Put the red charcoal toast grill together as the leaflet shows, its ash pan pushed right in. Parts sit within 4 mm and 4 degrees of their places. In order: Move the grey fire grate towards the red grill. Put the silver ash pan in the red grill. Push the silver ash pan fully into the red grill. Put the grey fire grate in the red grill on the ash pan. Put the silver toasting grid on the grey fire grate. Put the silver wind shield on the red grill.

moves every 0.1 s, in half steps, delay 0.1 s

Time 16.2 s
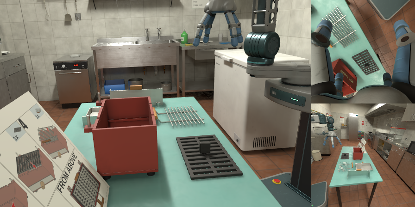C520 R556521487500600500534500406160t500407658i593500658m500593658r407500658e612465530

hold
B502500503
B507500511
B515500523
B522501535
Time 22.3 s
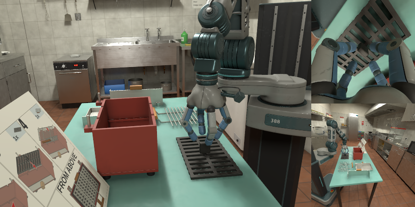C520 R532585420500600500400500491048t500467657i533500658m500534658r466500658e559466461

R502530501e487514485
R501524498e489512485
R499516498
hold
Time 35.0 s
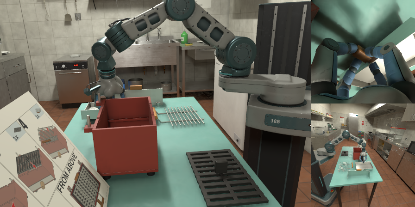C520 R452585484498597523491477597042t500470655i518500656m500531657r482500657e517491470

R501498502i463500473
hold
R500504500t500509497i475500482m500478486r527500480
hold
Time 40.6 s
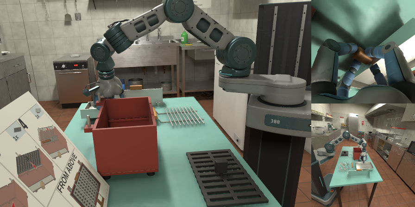C520 R451586485498597523493477597042t500470657i518500655m500531657r482500655e516492471

hold
R500498500504500501500
hold
hold
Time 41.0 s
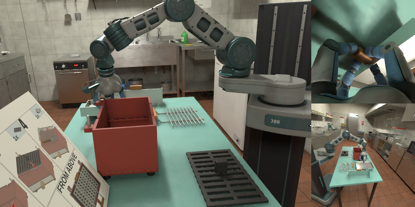C520 R451585484498597524493476597042t500470657i518500655m500531657r482500655e516491471

hold
Ri472500481
R502498499
R502500499
hold
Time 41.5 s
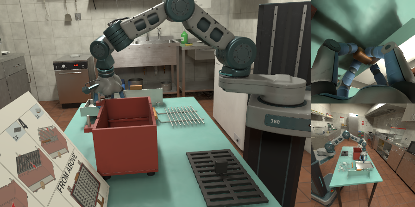C520 R451585484498597524493476597042t500470657i518500655m500531657r482500655e516491470

hold
R504494501
R513480502502496499500
R527460500500492500500t500532483m500455471r529500480
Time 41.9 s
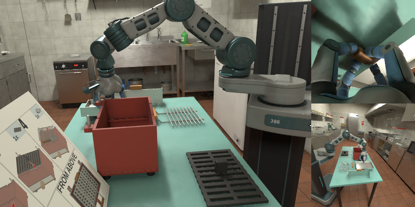C520 R451584484498597524493476597042t500470657i518500655m500531657r482500655e517491470

R545436497500484500500
R564422491498478501500
R575416479498470501500
R584418472500464500500
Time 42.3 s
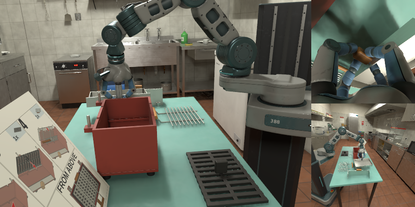C520 R462571483494598521480478595042t500470657i518500655m500531657r482500655e528481473

R588424465500458500500i473500482
R592430459499454498500
R593436455501452498500e605466528
R594440450501450498500e602476533
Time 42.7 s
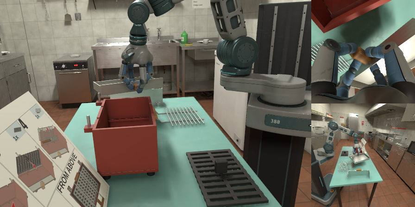C520 R480556475488598517452479585042t500470657i518500655m500531657r482500655e551468477

R595444448499448498500e601484536
R596450445499446498500e595492538
R598454443499446498500
R598460443501446496500
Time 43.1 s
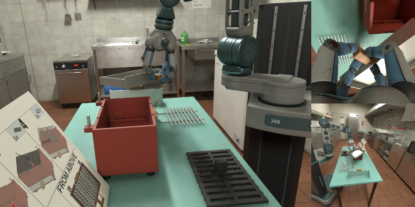C520 R500545464483598511423480561042t500470657i518500655m500531657r482500655e572465485

R597466441501446496500
R598472438501448496500i473500483m500455470r528500481
R599484434500450494500
R597498433500450494500
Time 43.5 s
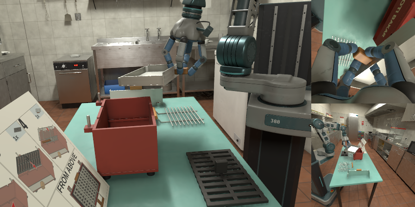C520 R521539452482598504406482528042t500470657i518500655m500531657r482500655e583467496

R590520433502454493500e473508534
R581542437502462493500e466498512
R565568445503474495500e471488486
R541590450501482498500e478478461
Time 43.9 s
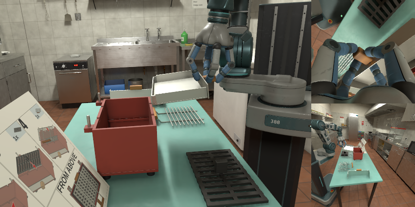C520 R539546439486599500401486498042t500470657i518500655m500531657r482500655e578469502

R524606463502490499500e486474440
R509610474499494502500e492480425
R497610482498498507500e492492421
R489604491499500509500i474500483m500454469e493504423
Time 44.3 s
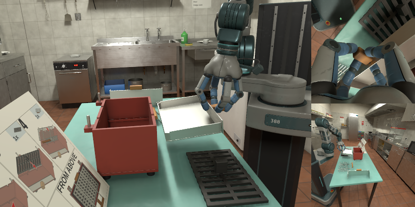C520 R542568431486599501401486491042t500470657i518500655m500531657r482500655e574465489

R488582495499500509500e493510437
R491558497498500507500e495508458
R495528497e498504480
hold
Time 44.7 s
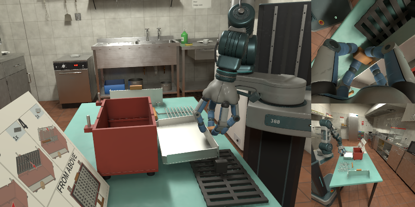C520 R540584431482598501402482491042t500470657i518500655m500531657r482500655e572467475

hold
hold
R500498500499500504500
R500498500497500505500i474500484r527500482
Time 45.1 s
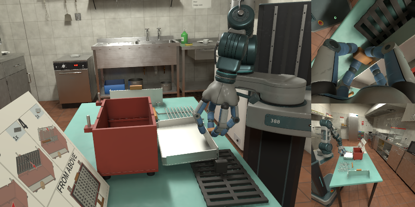C520 R540585430482598501402482492042t500470657i518500655m500531657r482500655e571467474

R496498499
R487498498497500503500
R480500496497500505500
R480502498497500505500
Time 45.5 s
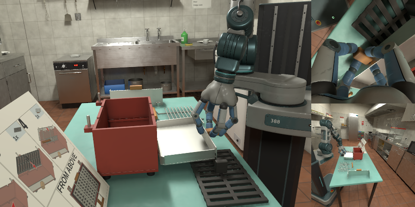C520 R538585430480598499402480492042t500470657i518500655m500531657r482500655e571467474

R483504499
R480502498
R476500497
R474500497499500504500t500532482i475500484m501454468
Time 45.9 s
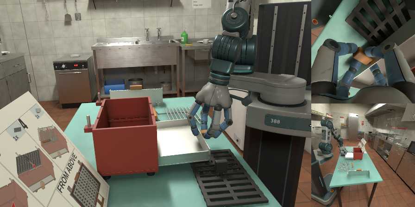C520 R534586430480598498402480492042t500470657i518500655m500531657r482500655e570468473

R466504498498500507500
R455508497499500511500
R446508494499500511500
R439504493
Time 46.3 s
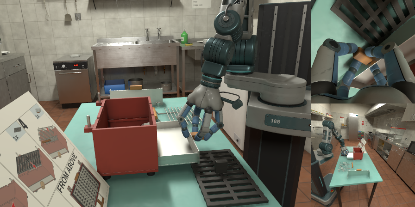C520 R526588429476597498403476492042t500470657i519500655m500531657r482500655e567469470

R438500496499500504500
R441498497
R457496496
R479496498m501454467r526500483
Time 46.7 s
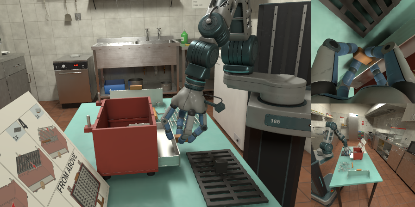C520 R513588428475597497404475492042t500470657i519500655m500531657r482500655e560471466

hold
hold
R502500499500500500500t500525488i481500489m501463478r520500488
Rt500509497i493500497m500486495r507500497
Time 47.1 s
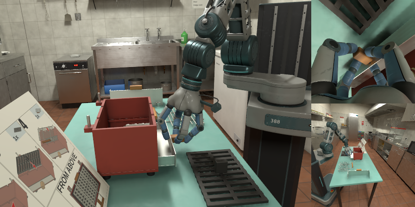C520 R512588428475597497404475492042t500470657i519500655m500531657r482500655e559471466

Rt500499500i501500500m500501500r499500500
Rt500497500i503500500m500503500r497500500
R500500500t500496500i505500500m500505500r495500500
Rt500491500i518500501m500509500r483500501
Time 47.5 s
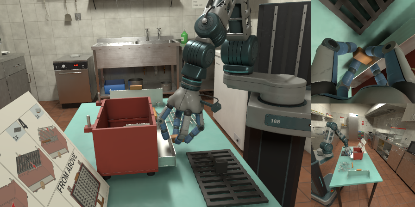C520 R512588428475597497404475492048t500467657i521500656m500534658r479500656e559471466

Rt500491500i516500501m500507499
Rt500497500i512500501m500502500
R500496500t500502501m500498500
R502478499499500498500t500503500m500498500
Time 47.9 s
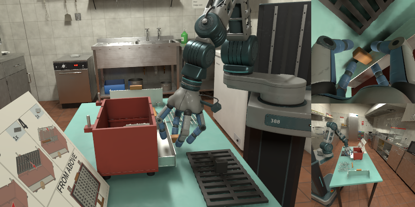C520 R512588428475597497404475492062t500459657i537500657m500540657r463500657e559471466

R508460500500500494500
R535462504502500485500
R558478505503500476500r499500500
R573494507503500468500
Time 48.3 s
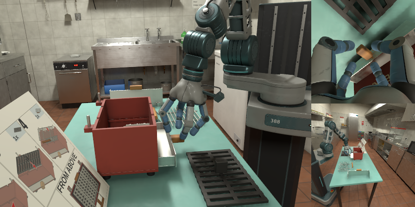C520 R517581428482598498402482492058t500462657i538500657m500539657r462500657e562469470

R575508506504500465500
R550528506504500472500
R517540501502500479500
R482530497500500487500
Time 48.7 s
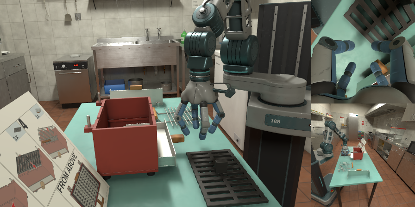C520 R529585429502600500400502492058t500462657i538500657m500539657r461500657e561469471

R461512497
R453502496m500503501e474516491
R455502497m500504501e480516496
R464502499m500506502
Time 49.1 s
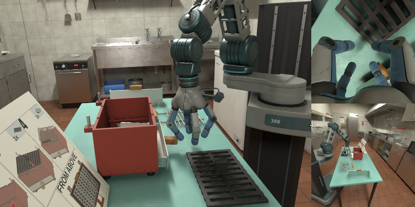C520 R522587429506600500401506491054t500462657i538500657m500534656r461500657e554472467

R474502497m500506502
R487500498m500505501
Rm500506501
Rm500508502
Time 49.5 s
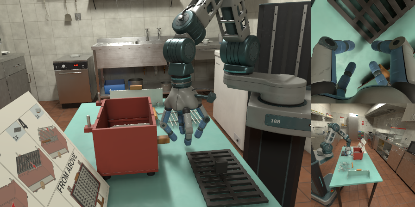C520 R518587428506600500401506491053t500462657i538500657m500534656r461500657e552473466

Rm500509502
R500498500t500504501i496500501m500502502r504500501
R511488501t500504500m500500501
R523478499500502500500t500504500i496500500m500499500r504500500
R525472492500512500500t500506498i492500497m500490497r508500497
R518474482500526500500t500501500i499500500m500498500r502500500
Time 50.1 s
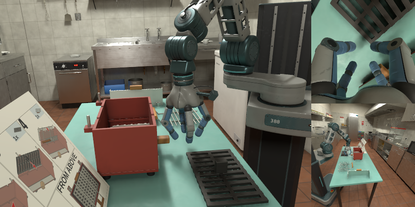C520 R520585428506600500400506492050t500466657i534500658m500535658r465500658e554472467

R517484468500542500500
R521494458501554502500r498500501
R525498453501560502500
R523498451501562502500m500501500
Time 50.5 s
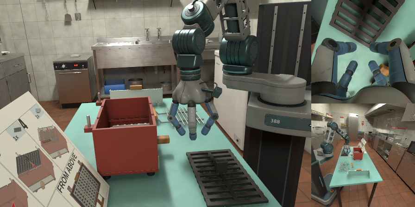C520 R524581422505600498402505520046t500467657i533500657m500532657r467500657e557470467

R523498451501562504500
R525498451501562504500
R525498453501564502500
R523498453502564501500e504508472
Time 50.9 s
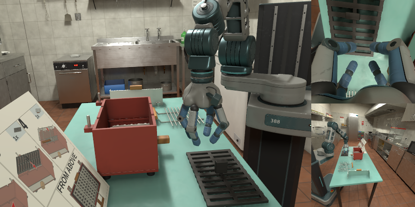C520 R529581412501600498421502561047t500467657i533500658m500533657r467500657e558470461

R523500451502564501500e503510470
R525500453502562501500e503508468
R523500453502560501500
R522500456502556501500
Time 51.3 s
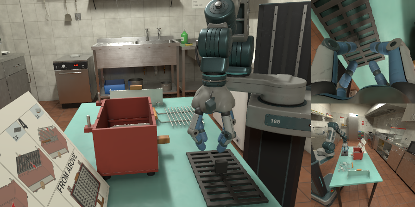C520 R534581402500600499457500590047t500467657i533500658m500533657r467500657e558472455

R517498466500546500500
R511500476500532500500
R507500488500516500500
hold
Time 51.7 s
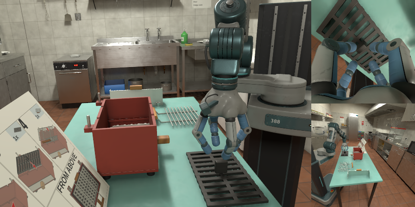C520 R538580395499600501489499599047t500467657i533500658m500533657r467500657e558473449

hold
hold
R498514501
R498530501
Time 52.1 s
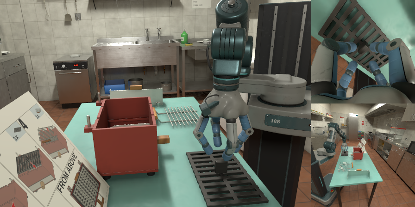C520 R538580394499600501491499600047t500467657i533500658m500533657r467500657e558473448

R501540502
R500540500
R500534500
R500526500
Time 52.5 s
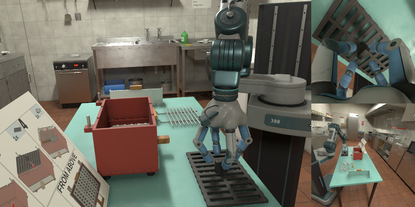C520 R538588394500600501491499600047t500467657i533500658m500533657r467500657e557475445

R500516500
hold
hold
hold
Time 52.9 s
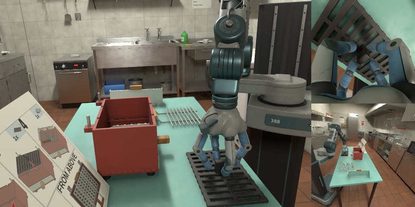C520 R538592394500600501491499600047t500467657i533500658m500533657r467500657e556477443

Rt500512500i488500500m500488500r512500500
hold
Rt500512500i487500500m500488500r512500500
Rt500512500i487500500m500487500r509500500
Rt500502498i495500497m500496498r505500497
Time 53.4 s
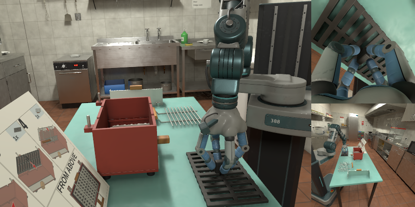C520 R538592394499600501491499600025t500479658i523500658m500522658r476500658e556477443

Rt500507494i482500489m500486491r519500490
Rt500514489i468500478m500475482r533500479
Rt500521486i459500470m500468475r542500471
Rt500518489i460500471m500470477r541500471
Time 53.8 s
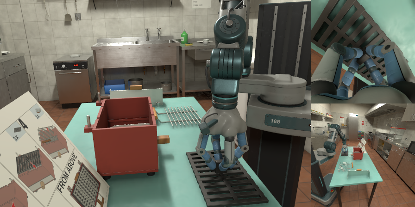C520 R538592394500600501491499600009t500486654i522500658m500514654r477500658e556477443

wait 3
R500488500
R500472500
R500456500
R502446499
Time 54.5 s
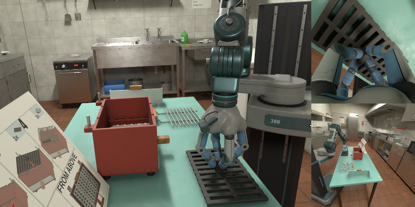C520 R538589394500600501491499600008t500487653i521500657m500513654r477500657e556476443

R502448499
hold
R500484500
hold
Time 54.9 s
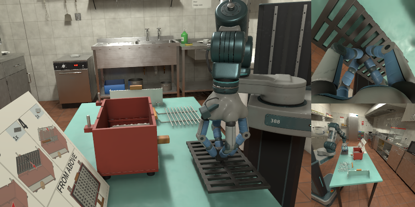C520 R538582394499600501491499600008t500487653i521500657m500514654r477500657e558473448

R500492500
R495482504
R485464511
R467440523498502501500
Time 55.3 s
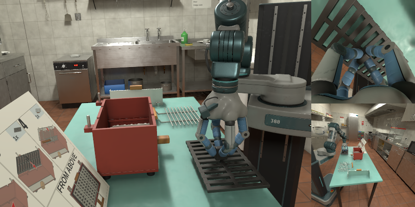C520 R537581394500600501491499600008t500487653i521500657m500514654r477500657e558473448

R450420534500504500500
R441404541
R443396545501502502500
R441396545
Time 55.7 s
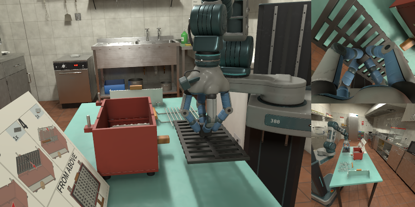C520 R527565402499600501493499600008t500487653i521500657m500514654r477500657e558469457

R433402548501500502500
R418422546
R401448545e470514503
R390474542502500499500
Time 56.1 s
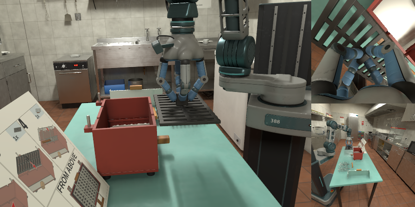C520 R511548412499600500493500600008t500487653i521500657m500514654r477500657e558467465

R383492540501500498500t500516490i460501471r541501470
R383502536
R387510535501498502500
R406512533501498502500
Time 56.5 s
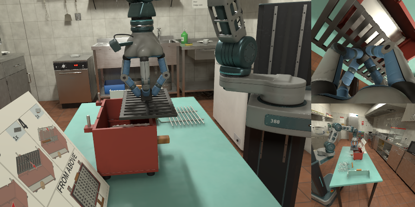C520 R487548420501600501493499600008t500487653i521500657m500514654r477500657e546472462

R430514524501498502500
R458510513
hold
hold
